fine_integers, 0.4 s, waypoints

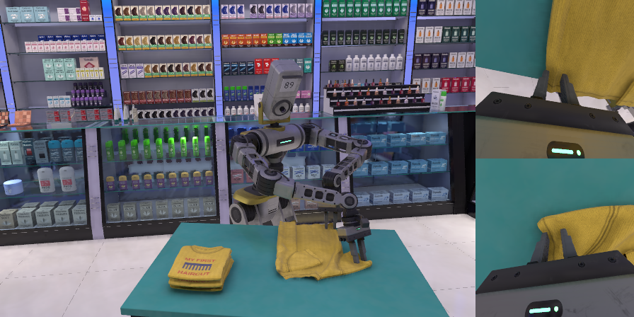R 613 -160 17, 34 -7 -94, -22 -97 0, 24. L 375 -3 14, 1 0 -100, -75 -67 0, 23. Base. Camera 1229 -1220 679, -75 62 -24, 64 76 -3
61299,-15988,1685,30381,-3464,5391,2383,37497,-309,1443,28664,-12844,102,2344,0,0,0

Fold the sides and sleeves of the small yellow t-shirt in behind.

61151,-16372,1389,30350,-3594,5385,1983,37252,-426,1241,28634,-12825,-23,1944,13,-2,0
